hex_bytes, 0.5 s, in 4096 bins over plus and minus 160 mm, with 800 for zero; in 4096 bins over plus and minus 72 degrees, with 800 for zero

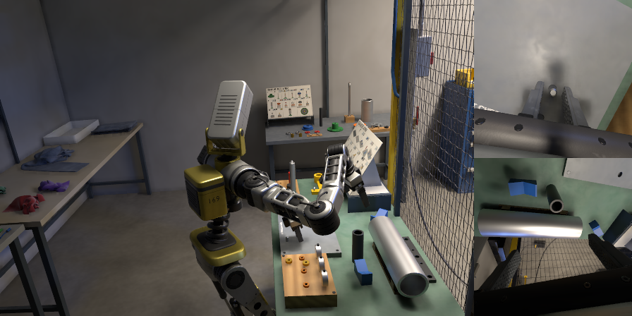R 376 677 1291, 36 91 18, -33 -6 94, 110. L 185 951 1482, 24 97 3, 12 1 -99, 31. Base. Camera 1775, -3 35 94, 100 10 0

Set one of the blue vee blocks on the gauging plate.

7A68668A78238198590008397ED72A800800800B69800800800
